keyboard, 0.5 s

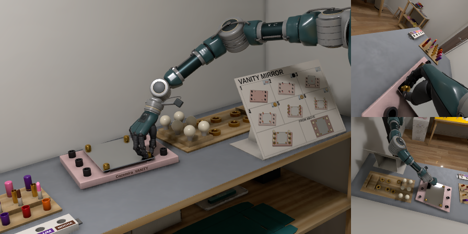R -141 620 1458, 0 100 0, -67 0 -74, 14, tips 16 29 125, 24 58 126, 6 58 125, -10 41 59, -22 41 53. Base. Camera 677, -2 32 95, 100 7 0

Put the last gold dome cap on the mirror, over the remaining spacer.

> z8 thumb -1 -12 2 index 1 7 2 middle 0 7 2
